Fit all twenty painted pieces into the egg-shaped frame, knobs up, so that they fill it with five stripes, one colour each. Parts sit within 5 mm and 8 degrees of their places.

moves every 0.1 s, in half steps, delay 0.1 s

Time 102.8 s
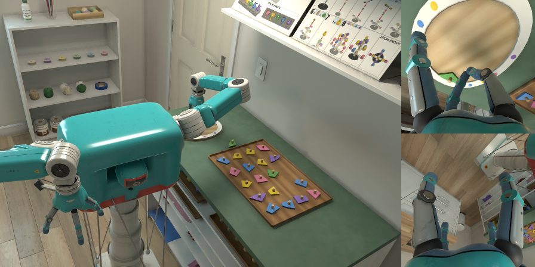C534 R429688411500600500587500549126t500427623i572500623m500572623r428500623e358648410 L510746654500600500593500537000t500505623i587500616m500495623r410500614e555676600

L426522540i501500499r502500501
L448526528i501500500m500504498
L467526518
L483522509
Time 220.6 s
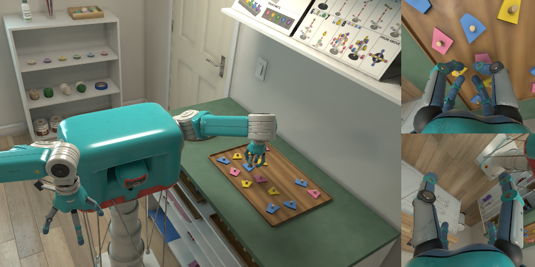C534 R429689411500600500587500549126t500427623i572500623m500572623r428500623e358648410 L584745557500600500561500579024t500520623i518500623m500482623r482500623e564656497

L587498411498524498500t500494498i494500497m500506497r506500497
L587498411500524498500t500500501i501500501m500499501r499500501
L587502411500522498500t500499500i498500500m500501500r502500500
L582508418500518500500t500497499i494500498m500506498r506500498
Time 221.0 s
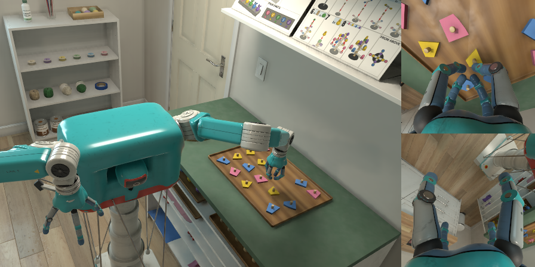C534 R429689411500600500587500549126t500427623i572500623m500572623r428500623e358648410 L603745538500600500575500566017t500518621i513500621m500487621r487500621e559660489

L569518430498514500500t500501500i501500500m500499500r499500500
L553524445498510498500t500499501i504500501m500496501r496500501
L536526463498506498500m500494502r494500502
L522524478500504498500
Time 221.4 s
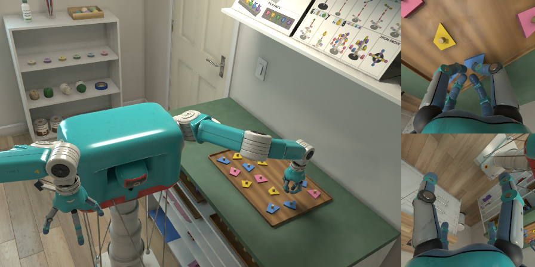C534 R429689411500600500587500549126t500427623i572500623m500572623r428500623e358648410 L618749522500600500582500557018t500518622i513500622m500487622r487500622e561668487

L511518492
L504510497
L500504502
hold
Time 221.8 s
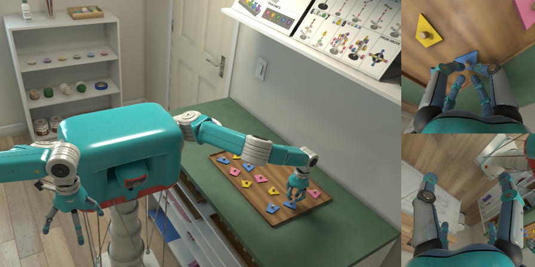C534 R429689411500600500587500549126t500427623i572500623m500572623r428500623e358648410 L621753519500600500583500556021t500517623i517500623m500483623r483500623e562672487

hold
L498512502
L497528505
L497530505
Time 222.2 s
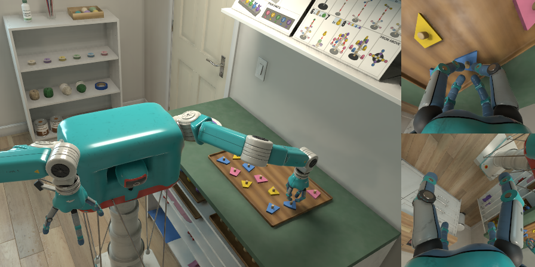C534 R429688411500600500587500549126t500427623i572500623m500572623r428500623e358648410 L621755519500600500583500556021t500517623i517500623m500483623r483500623e562673487

L498524502t500496500i496500500m500503500r504500500
L498514500t500495500m500504500
L498506500t500495500i495500500r505500500
Lt500495500i495500500m500504500r505500500
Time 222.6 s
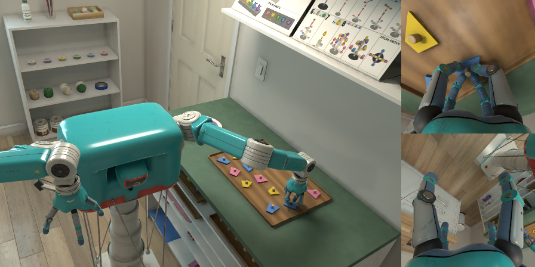C534 R429689411500600500587500549126t500427623i572500623m500572623r428500623e358648410 L621761519500600500583500556017t500515623i515500623m500485623r485500623e563676487

Lt500495500i495500500m500504500r505500500
Lt500495500i495500500m500504500r505500500
Lt500499499i499500499m500501499r502500499
Lt500495496i492500495m500508495r508500495
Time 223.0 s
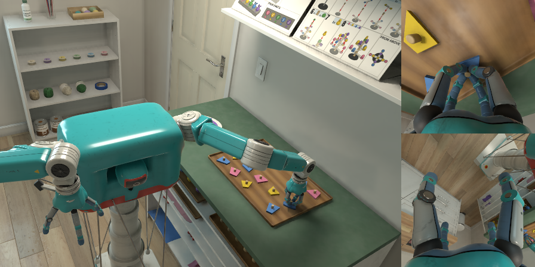C534 R429689411500600500587500549126t500427623i572500623m500572623r428500623e358648410 L621761519501600500583500556009t500510624i511500624m500488624r489500624e563677487

Lt500490494i485500491m500514492r515500491
Lt500487493i482500489m500518490r518500489
L500492502t500488493m500517490
L500486502
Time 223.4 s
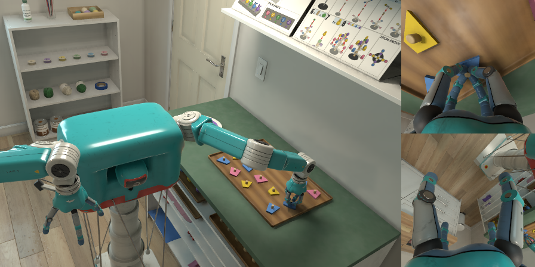C534 R429689411500600500587500549126t500427623i572500623m500572623r428500623e358648410 L621761519500600500583500556007t500509623i510500623m500489622r490500623e563677487

L496474503
L491464508
L481452520
L468448534500498500500
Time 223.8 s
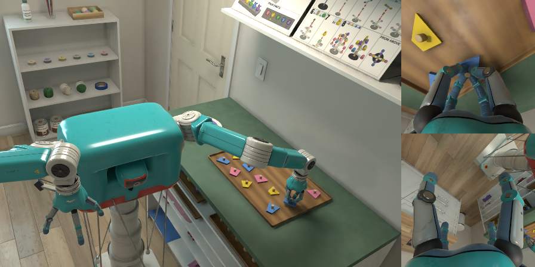C534 R429689411500600500587500549126t500427623i572500623m500572623r428500623e358648410 L620756520501600500583500556006t500509623i510500622m500489622r490500623e562673487

L449450554500496502500
L434458571500496502500
L422474584500496500500
L415488589500494500500
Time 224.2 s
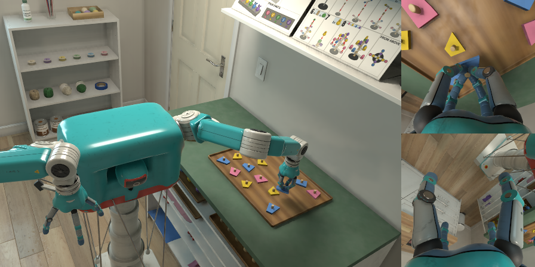C534 R429689411500600500587500549126t500427623i572500623m500572623r428500623e358648410 L612748528500600500582500558006t500509623i510500622m500489622r490500623e560664487

L411496590500494502500
L413498591500494502500
L413498591500492500500
L413496591502492500500
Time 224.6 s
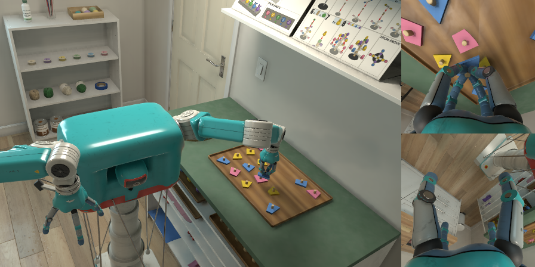C534 R429689411500600500587500549126t500427623i572500623m500572623r428500623e358648410 L591746549500600499579501561006t500509623i510500622m500489622r490500623e562658493

L411496590502494502500
L411498590500494502500
L413498589500492502500
L413498591500492502500
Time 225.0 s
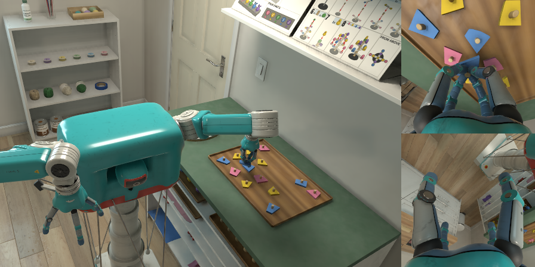C534 R429689411500600500587500549126t500427623i572500623m500572623r428500623e358648410 L575746566500600500576500565006t500509623i510500622m500489622r490500623e570655506

L413498591500492500500
L411498590500492500500
L413498589500492500500
L413498591502492502500
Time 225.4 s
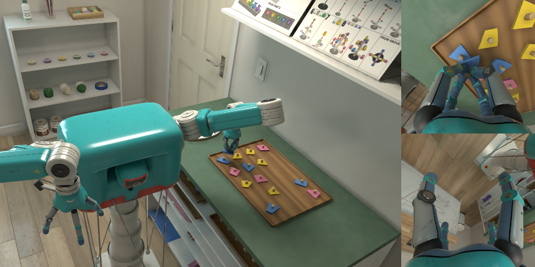C534 R429688411500600500587500549126t500427623i572500623m500572623r428500623e358648410 L553746588500600499571500570006t500509623i510500622m500489622r490500623e578657530

L413498591500494502500
L413498589500494500500
L413498589500494500500
L411498590502494500500
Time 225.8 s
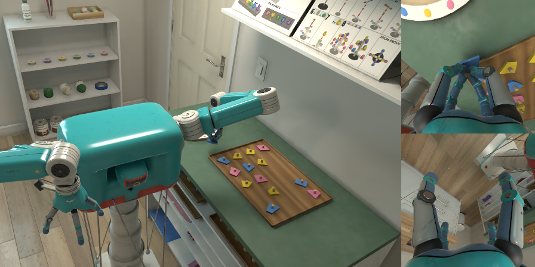C534 R429688411500600500587500549126t500427623i572500623m500572623r428500623e358648410 L535746607500600499567500574006t500509623i510500622m500489622r490500623e578661559

L413502589502494500500
L416510587500494502500
L428520574500494500500
L442528560
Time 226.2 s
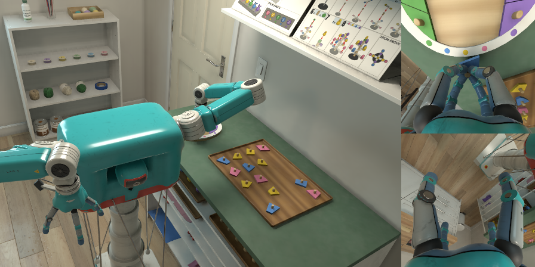C534 R429688411500600500587500549126t500427623i572500623m500572623r428500623e358648410 L516747626500600499564501577006t500509623i510500622m500489622r490500623e568666584

L461530542
L478530524
L490522512
L497514505
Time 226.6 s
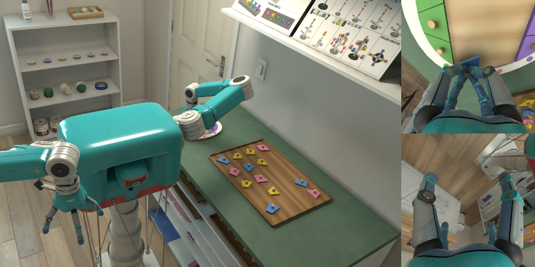C534 R429688411500600500587500549126t500427623i572500623m500572623r428500623e358648410 L506754636501600499563500578006t500509623i510500622m500489622r490500623e559670596

hold
L500502500
hold
hold
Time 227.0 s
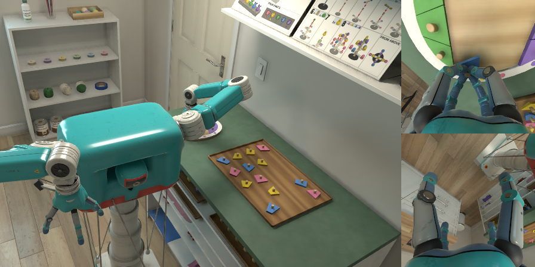C534 R429688411500600500587500549126t500427623i572500623m500572623r428500623e358648410 L506756636500600500563500578006t500509623i510500622m500489622r490500623e558671597

hold
L500502502500498502500
L503506506
L503510504500498500500
L500512500
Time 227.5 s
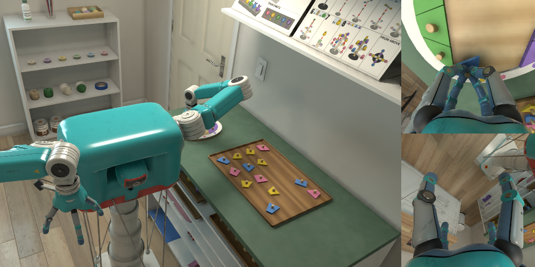C534 R429688411500600500587500549126t500427623i572500623m500572623r428500623e358648410 L506757637500600500562500578006t500509623i510500622m500489622r490500623e558671597

L498510498
L495506497
L495502497
L496502499
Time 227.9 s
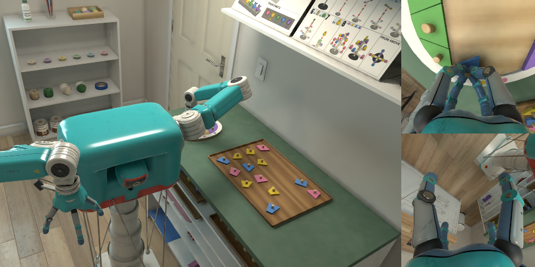C534 R429688411500600500587500549126t500427623i572500623m500572623r428500623e358648410 L506759636500600500562500579006t500509623i510500622m500489622r490500623e557672598

hold
L498502500
L500500500
hold
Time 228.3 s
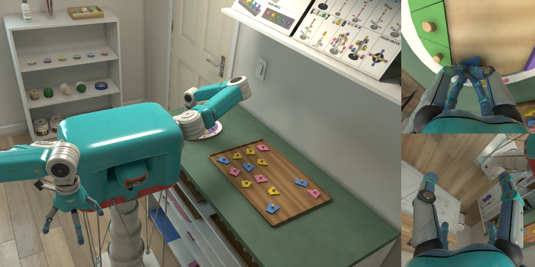C534 R429688411500600500587500549126t500427623i572500623m500572623r428500623e358648410 L505760636500600500562500579006t500509623i510500622m500489622r490500623e557672598

hold
Lt500494497i491500496m500508496r509500495
Lt500501500i499500500m500501500r501500500
Lt500502500i501500500m500499500r499500500
Lt500503500i503500500m500497500r497500500
Li503500499r497500499
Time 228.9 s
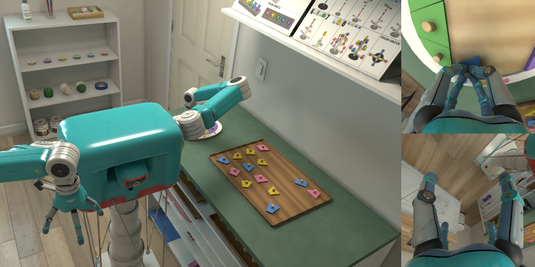C534 R429688411500600500587500549126t500427623i572500623m500572623r428500623e358648410 L505760636500600500562500579009t500511623i511500623m500488623r489500623e557672598

Lt500502500m500498500
Lt500502500m500499500r498500500
Lt500502500
L502490500t500504500i503500501m500497500r497500501
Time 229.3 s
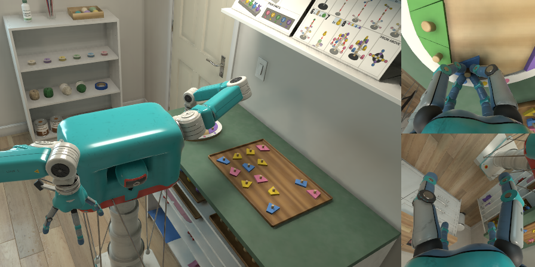C534 R429688411500600500587500549126t500427623i572500623m500572623r428500623e358648410 L505760636500600500562500579014t500513623i514500622m500486623r486500622e557672598

L506476497r497500501
L519464492500506500500
L538456487500512500500r498500500
L562458474500522500500
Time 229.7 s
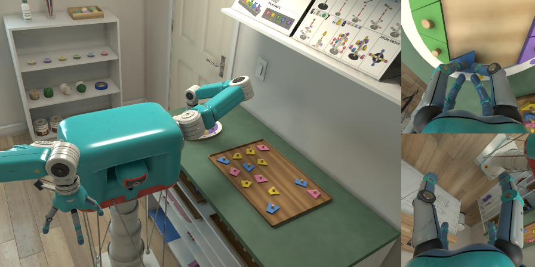C534 R429688411500600500587500549126t500427623i572500623m500572623r428500623e358648410 L508755635500600500564500577020t500517623i516500623m500483623r484500623e559670596

L580466461500534500500
L592478446498544500500
L596490434498552500500
L593496422500558500500
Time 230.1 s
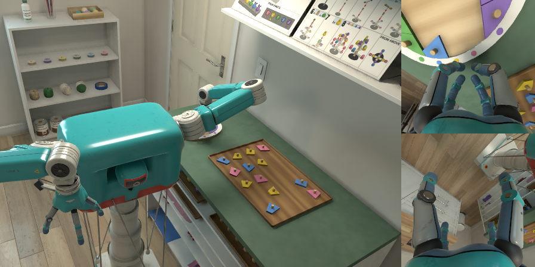C534 R429688411500600500587500549126t500427623i572500623m500572623r428500623e358648410 L523749627500600500579500561021t500517623i517500623m500483623r483500623e570665580

L583498411500560500500
L572500403498558500500
L560502395498556500500e515478385
L547508400500548500500
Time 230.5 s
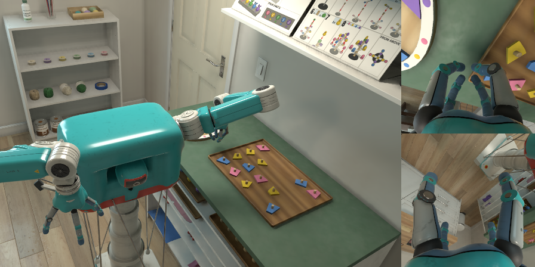C534 R429688411500600500587500549126t500427623i572500623m500572623r428500623e358648410 L544749606500600500599500516021t500517623i517500623m500483623r483500623e578659557

L533516413500536500500
L522522433498524500500
L512524455498514500500
L505522475
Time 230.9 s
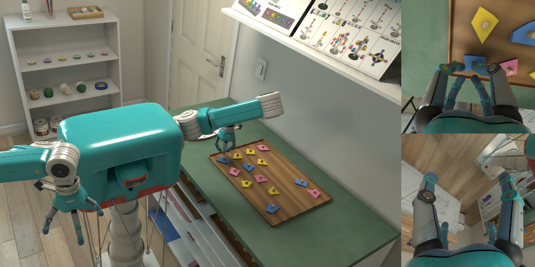C534 R429689411500600500587500549126t500427623i572500623m500572623r428500623e358648410 L550753588500600500600500492021t500517623i517500623m500483623r483500623e578656538

L502516487
L501508496500500500500
L500502500
L500500502
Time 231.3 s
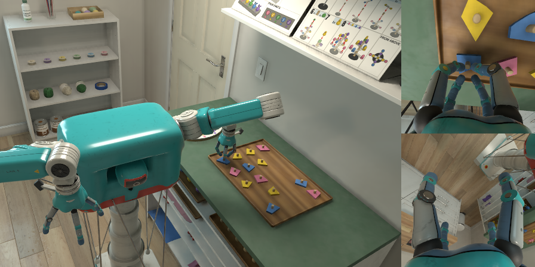C534 R429688411500600500587500549126t500427623i572500623m500572623r428500623e358648410 L551756586500600500600500490021t500517623i517500623m500483623r483500623e578656537

hold
hold
hold
L500506502
L501512504
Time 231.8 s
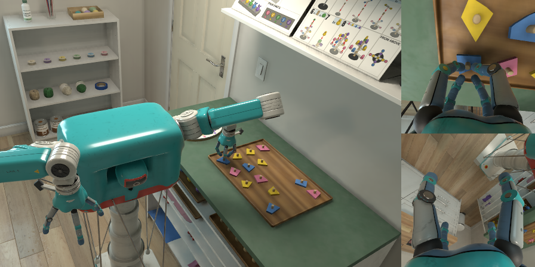C534 R429688411500600500587500549126t500427623i572500623m500572623r428500623e358648410 L551757586500600500600500490021t500517623i517500623m500483623r483500623e578656537

L501518504
L500520502t500496500i496500500m500503500r504500500
L500514500i495500500m500504500
L498506502t500495500i495500500r505500500
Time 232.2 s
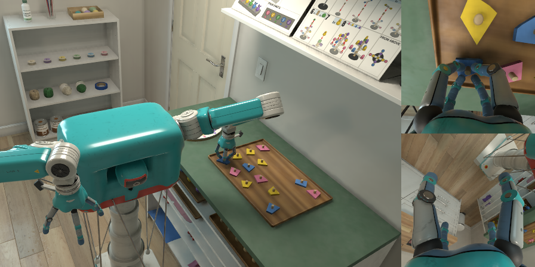C534 R429688411500600500587500549126t500427623i572500623m500572623r428500623e358648410 L551761586500600500600500490018t500516623i516500623m500484623r484500623e579658541

Lt500495500i494500500m500504500r505500500
Lt500496500i494500500m500504500r505500500
L500498500t500495500i494500500m500504500r505500500
Lt500501500i499500499m500505500r500500499
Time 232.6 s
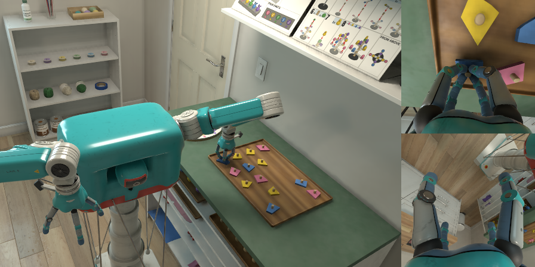C534 R429688411500600500587500549126t500427623i572500623m500572623r428500623e358648410 L551762586500600500600500490010t500511623i511500624m500487623r488500624e579658542

Lt500496497i492500495m500506497r507500496
Lt500491494i485500490m500512492r514500491
Lt500486492i480500487m500517488r520500488
Lt500488493i481500488r519500489
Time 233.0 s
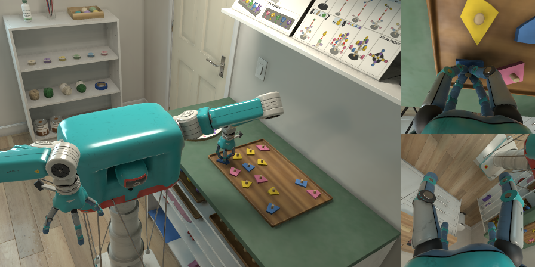C534 R429688411500600500587500549126t500427623i572500623m500572623r428500623e358648410 L551762586500600500600500490007t500510622i509500623m500489622r489500623e579658541

L500494502i482500489m500516491
L500490502m500515491r518500490
L498482502
L497472505
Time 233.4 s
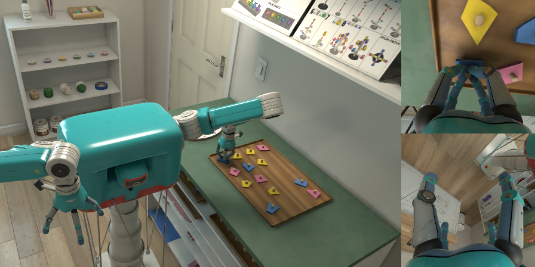C534 R429688411500600500587500549126t500427623i572500623m500572623r428500623e358648410 L551760586500600500600500490007t500509622i509500623m500490622r490500623e579658541

L493462516500498500500
L487452529500494500500
L476450549500486498500
L464454570500476498500
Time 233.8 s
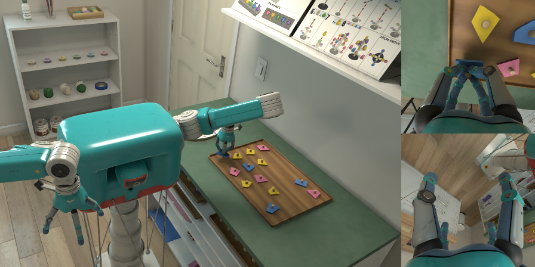C534 R429689411500600500587500549126t500427623i572500623m500572623r428500623e358648410 L549752591500600500600500493007t500509622i509500623m500490622r490500623e579656539

L451466586500466500500
L442480596500458500500
L437492597500454500500
L430496596500450500500
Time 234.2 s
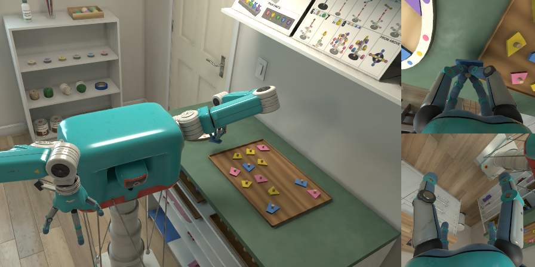C534 R429688411500600500587500549126t500427623i572500623m500572623r428500623e358648410 L538746609500600500598500520007t500509622i509500623m500490622r490500623e578659555

L426498593500448500500
L423498589500450500500
L420502586502452500500
L416506583502454500500
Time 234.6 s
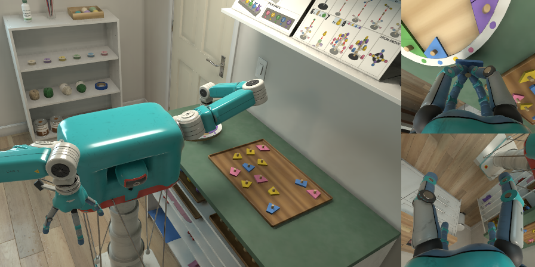C534 R429688411500600500587500549126t500427623i572500623m500572623r428500623e358648410 L522746629500600499584501555007t500509622i509500623m500490622r490500623e571665579

L422514571502462500500
L433522557500472500500
L451528542500482500500
L468530526
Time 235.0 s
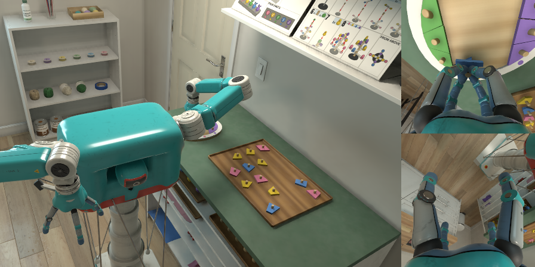C534 R429688411500600500587500549126t500427623i572500623m500572623r428500623e358648410 L506750643500600499567501574007t500509622i509500623m500490622r490500623e558670597

L482526513502498500500
L493518505
L498510502
hold
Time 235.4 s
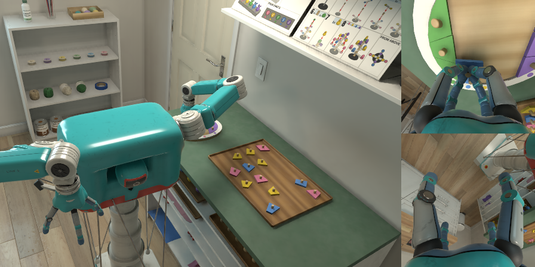C534 R429688411500600500587500549126t500427623i572500623m500572623r428500623e358648410 L503755645500600500565500576007t500509622i509500623m500490622r490500623e553673602

hold
hold
L500504502500498502500
L499510504500496502500i482501490r518501489
L500514502500496500500
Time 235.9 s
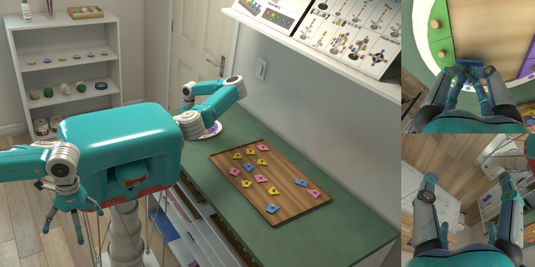C534 R429688411500600500587500549126t500427623i572500623m500572623r428500623e358648410 L503757646499600500564500576007t500509622i509500623m500490622r490500623e553673602

L500514500
L497510496i482501489r518501489
L495504493
L495502495
